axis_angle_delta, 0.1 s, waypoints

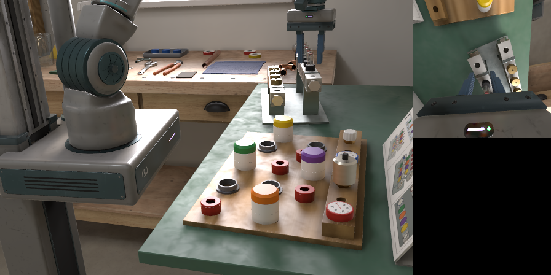R 496 323 162, 0 0 -100, -98 20 0, 37. Base. Camera 483 -825 397, -21 91 -36, 98 21 -6

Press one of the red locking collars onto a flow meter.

position: -0.3 -6.1 -0.8; rotation: -0.04 0.03 1.00 4.0; gripper: 4.5
base: 0.0 0.0 0.0
